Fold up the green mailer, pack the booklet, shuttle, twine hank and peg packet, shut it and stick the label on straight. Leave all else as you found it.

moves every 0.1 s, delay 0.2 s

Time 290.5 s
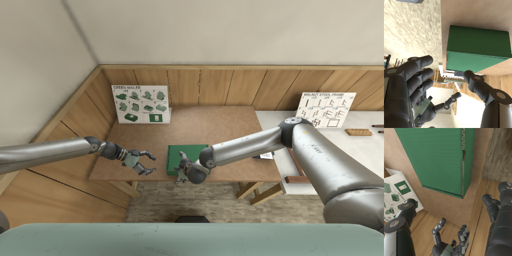C552 R486673323467581548497550413126t500428647i523593637m500572648r477594636e582586312 L446677325576566498499504600050t500535645i523467646m500467646r477467647e369573275 E500552

Rt500498499i500507495r500506495
R506500500500503501500t500502499m500497499
R517503502500509504500t500506500m500494500r500501499
R525505504499514507500t500509500m500491500e522499493
R529505505498517509500t500510500m500490500e524498492
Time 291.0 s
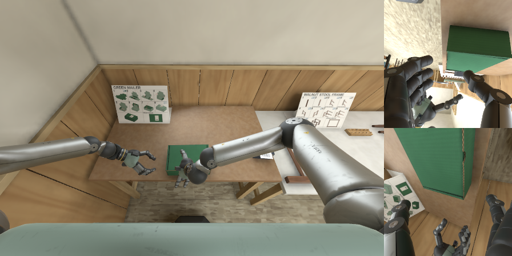C552 R489674324468581550490549414125t500428645i523603629m500570647r477602629e585586311 L446677325576565498499504600050t500535645i523467646m500467646r477467647e370573275 E500552

R529504506499517509500t500510499m500490499
R527504507499516509500t500508499m500490499
R527503508499516509500t500506500m500490500
R527503508499516510500t500506500m500489500 L500499499
R527502509500516510500t500507500m500489500
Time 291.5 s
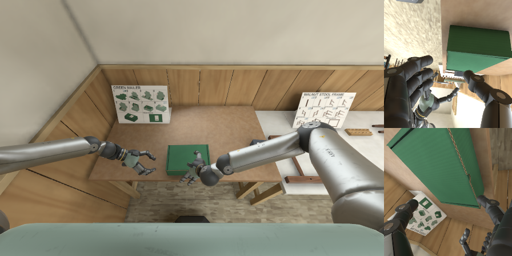C552 R504676328472577557457543421096t500441645i523603629m500554646r477602629e597585306 L446677325576566498499504600050t500535645i523467646m500467646r477467647e369573275 E500552

R527502510500516510500t500508500m500489500e515496493
R527501510500516510500t500509500m500489500e518500489
R527500510500515510500t500509500m500488500e522507481
R527499509500515510500t500509500m500488500e522507480
R528498509500515511500t500509500m500488500
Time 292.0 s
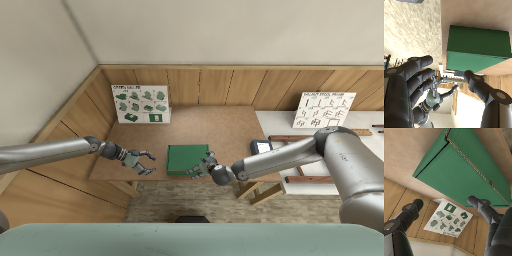C552 R518677334476573564428531437069t500451645i523603629m500537647r477602629e608585299 L446677325576566498499504600050t500535645i523467646m500467646r477467647e369573275 E500552

R527497509501515511500t500509500m500488500
R528496508501515512500t500508500m500495500e520506477
R528495505501515512500t500509500m500495500e521506475
R529494503501514512500t500511500m500497500
R528493501501514512500t500512499m500497500
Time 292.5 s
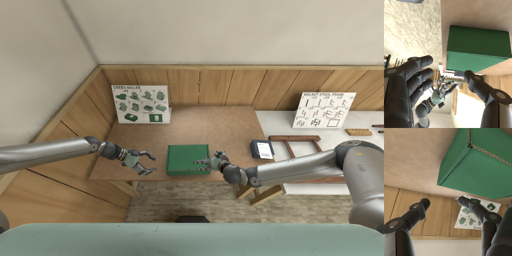C552 R533676339480568570409514461044t500462645i523603629m500524647r477602629e619588288 L446677325575566498499504600050t500535645i523467646m500467646r477467647e369573275 E500552

R527493500501514512500m500499500
R528492498502514512500t500507498i500499501m500488496r500498502
R528492495502514512500t500501500i500500499m500499500r500501500
R527492493502514513500t500503501i500500499
R527492492502513513500t500505499i500499500m500496499r500499500e511496484
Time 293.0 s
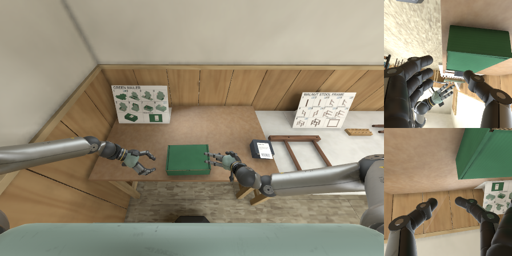C552 R548672339484563576401492486024t500474644i523602630m500516645r477602630e627587278 L446677325575566498499504600050t500535645i523467646m500467646r477467647e369573275 E500552

R527493491502513513500t500516495i500498502m500478491r500497503
R527493491502513513500t500501500i500501500m500503501r500501499
R526494489502513513500t500498501i500501500r500504496
R525493488502513513500i500501499r500503497
R525494487503512514500
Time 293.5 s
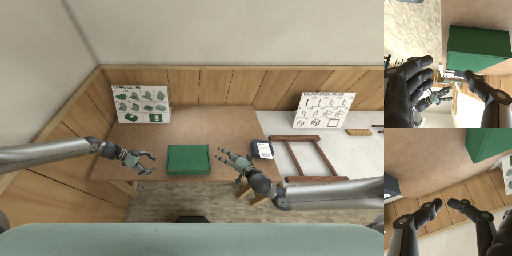C552 R563668335489557582406468509017t500480644i523603629m500515645r477601630e634584268 L446677325575566498499504600050t500535645i523467646m500467646r477467647e369573276 E500552

R526495487503512514500t500499501
R526495487503512514500
R526495487503512514500i500503498
R526496486503511514500
R526497486504511515500i500504497
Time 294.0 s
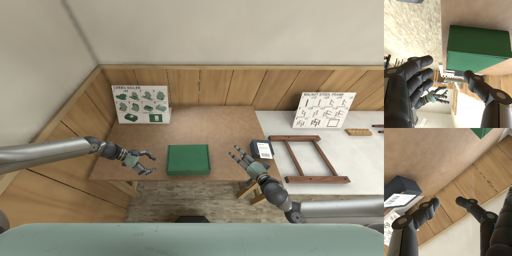C552 R577665328494551586422444527026t500477645i523599632m500521647r477603629e638582258 L446677325575566498499504600050t500535645i523467646m500467646r477467647e369573276 E500552

R526497487504511515500i500502498
R526498487503511515500
R526498487503511515500
R526499487504510515500i500502498e503498486
R527500488505510515500i500503497e503499486
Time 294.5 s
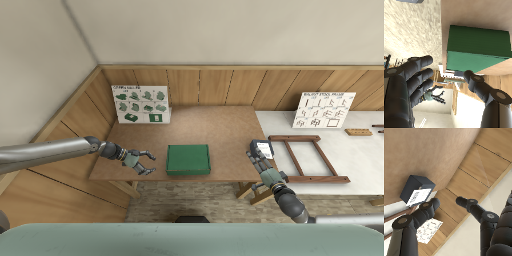C552 R591664322498544590447423537026t500477645i523600631m500521647r477603629e641579251 L446677325575566498499504600050t500535645i523467646m500467646r477467647e369573276 E500552

R527502489504510515500
R527503493504509515500
R527506498505509515500
R524509504505509515500
R519512511505509516500e495513501
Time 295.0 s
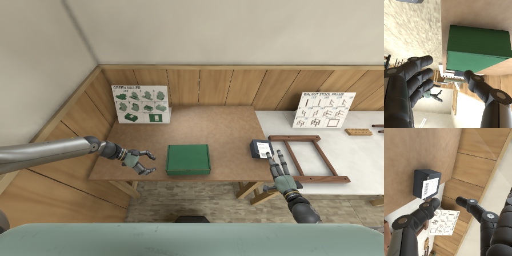C552 R606665318503536593478409536026t500477645i523600631m500521647r477603629e642578246 L446677325575566498499504600050t500535645i523467646m500467646r477467647e369573276 E500552

R514514517505508514500
R508516522506505509500
R504517527507503505500
R502517529507502502500
R501514524506501500500e486525504
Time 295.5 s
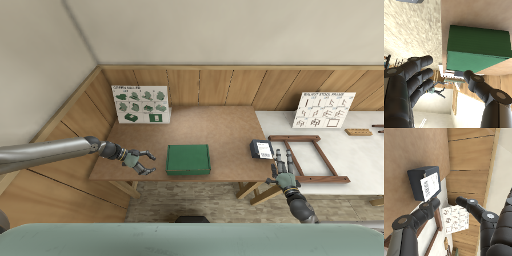C552 R613673329506526596502404526026t500477645i523600631m500521647r477603629e637589249 L446677325575566498499504600050t500535645i523467646m500467646r477467647e369573276 E500552

R500507512
R501501501501500499500
R500498498
hold
R500501499 L500501499
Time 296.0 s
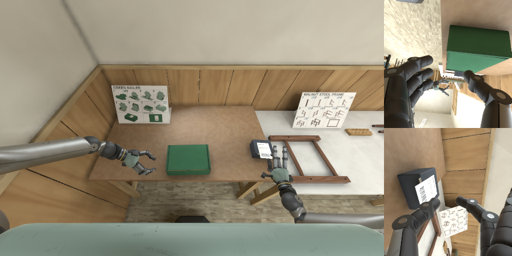C552 R613677335507521598502402521026t500477645i523600631m500521647r477603629e634596250 L446677325575566498499504600050t500535645i523467646m500467646r477467647e369573276 E500552

R500507500e500508501 L500508499e501507502
R499515499e500516501 L500516499e501516502
R499521499e500521501 L500521499e501522501
R500521499e500521501 L500521499e501522501
R500517499e501518500 L500517499e500519500
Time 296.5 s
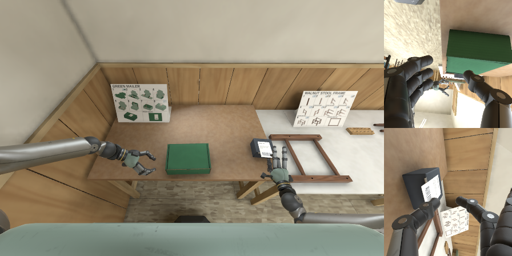C552 R613677335507521598501402521026t500477645i523600631m500521647r477603629e633596250 L446678325575566498499504600050t500535645i523467646m500467646r477467647e369573276 E500552

R500509499e501511500 L500509499e500512500
hold
hold
R500500499
hold
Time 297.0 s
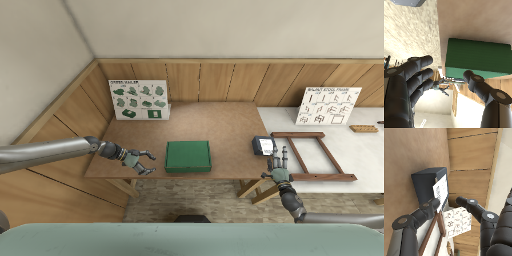C552 R613676335507521598501402521026t500477645i523600631m500521647r477603629e634595250 L446677325575566498499504600050t500535645i523467646m500467646r477467647e369573276 E500552

hold
R504506502502500500500
R509515505506501500500e485525496
R512521508509501500500e476536494
R513522509509501499500e471538495
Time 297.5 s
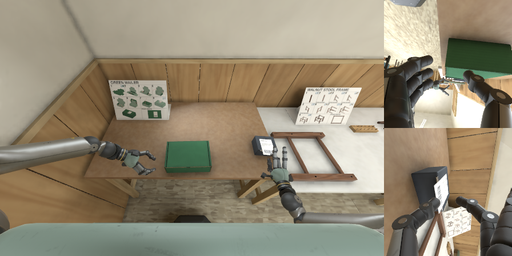C552 R615679336507517598501401517026t500477645i523600631m500521647r477603629e631600250 L446677325575566498499504600050t500535645i523467646m500467646r477467647e369573276 E500552

R510515511507501499500e475529499
R506507513e485515503
R503502516
R502500517
R501500513 L500500499
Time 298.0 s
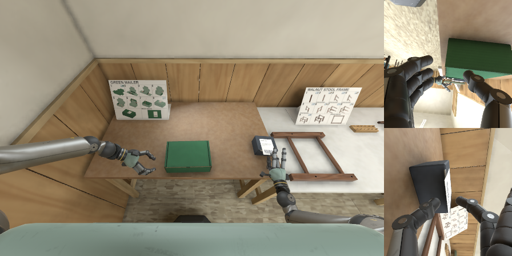C552 R619686343508507599501400507026t500477645i523600631m500521647r477603629e620613250 L446677325575566498499504600050t500535645i523467646m500467646r477467647e369573276 E500552

hold
hold
hold
hold
hold
R499499500
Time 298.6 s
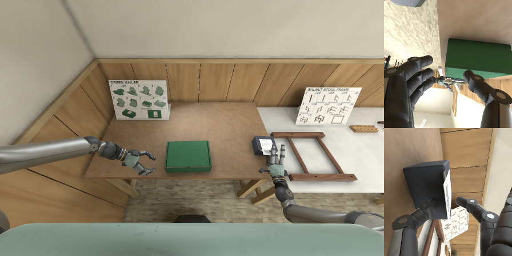C552 R620686347508507599501400507026t500477645i523600631m500521647r477603629e620613251 L446677325575566498499504600050t500535645i523467646m500467646r477467647e369573276 E500552

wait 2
Rt500501500i500502498m500499500
Rt500504500m500496500
Rt500505500m500495500
Rt500505500i500503497m500495500
Rt500505500m500494500
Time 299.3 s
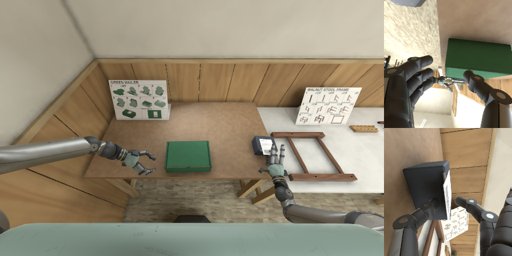C552 R619686347508507599501400507020t500480645i523599632m500518647r477603629e620613251 L446677325575566498499504600050t500535645i523467646m500467646r477467647e369573276 E500552

Rt500505500m500494500
Rt500505500m500494500
Rt500505500m500494500
Rt500505500m500494500
Rt500505500m500494500
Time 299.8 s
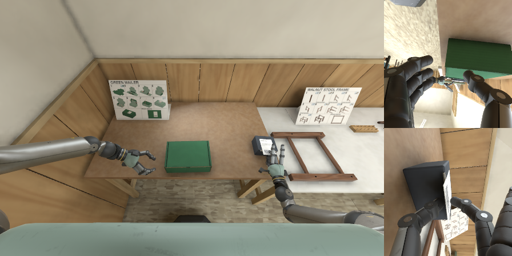C552 R619686347508507599501400507005t500487645i523599632m500510647r477603629e620613251 L446677325575566498499504600050t500535645i523467646m500467646r477467647e369573276 E500552

Rt500505500
Rt500501499m500497498
Rt500505497i500502498m500490495r500497503
R500499499t500510495i500499501m500483491r500494505
Rt500512494i500495504m500481490r500494505
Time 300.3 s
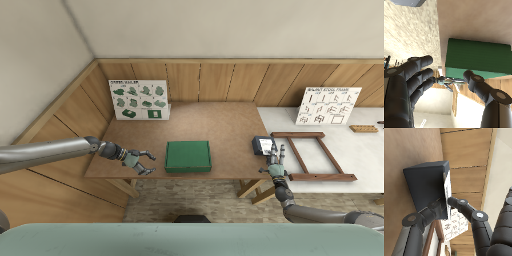C552 R619686347508507599501400507000t500490645i523599633m500506647r477602629e620613251 L446677325575566498499504600050t500535645i523467646m500467646r477467647e369573276 E500552

Ri500494505r500494505 Lr500501500
R499498494i500494504r500494505 L506496510500500503500t500496500i500503500m500503500r500504500
R499496488i500495503r500493505 L516490526500500508500t500493500i500507500m500507500r500508500
R498496483t500512494i500497502r500493505 L524486538500500512500t500490500i500510500m500510500r500510500
R499495483 L526486539499500513500t500488500i500511500m500511500r500511500
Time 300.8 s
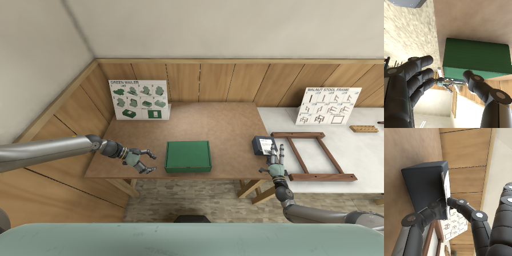C552 R619685345508507599501400507000t500491644i523589640m500504646r477593637e621612250 L449675331572569498499504600045t500533645i523470646m500470646r477471647e372572280 E500552

R499492483r500495503 L525486539499500513500t500488500i500511500m500511500
R498490479 L525486540500500514500t500495500i500504500m500505500r500506500e536487541
R498487476e511491483 L524486540500500514500t500495500i500505500m500505500r500505500e541485541
R498485474i500502499r500497501e511491477 L524486540500500514500t500497499i500501500m500501500r500502499
R498483473501500500500e511490476 L523487537500500513500t500492497i500504499m500504499r500504498
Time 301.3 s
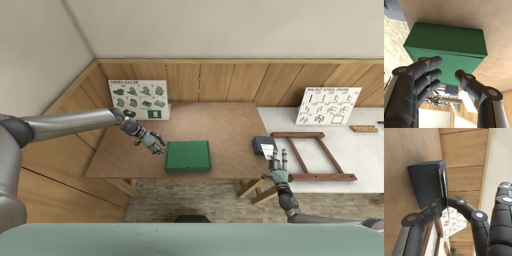C552 R618681335508508599501400508000t500492644i523587642m500504646r477586642e626608244 L462669352553585497498505600020t500520645i523481646m500482646r477482647e388566300 E500552

R498483473r500497502e510489477 L522488534500500511500t500498500i500502500m500501500r500501500
R497479474r500495502e511486478 L515491524500500508500t500496499i500502500m500502500r500503500
R497472477e513480479 L506495511t500502502i500500501m500500501r500499501
R497465480r500498501e515475480 L499499501t500497500i500502500m500502500r500502500
R496460481501500500500r500498501e516471482 Lt500502501i500500501m500499500r500499500
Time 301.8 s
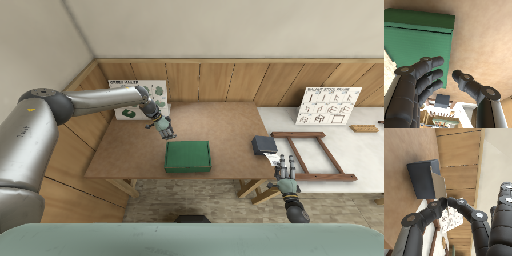C552 R617671321508508599501400508000t500492644i523588641m500504646r477579645e632599231 L470664368538592496497506600013t500516644i523484646m500485646r477486646e407561313 E500552

R485465492e509481484 Li500499500
R469479509e498501488 Li500499500m500499500
R457491518e489519493
R452497520e484527499
R450499518500499500500e482529503
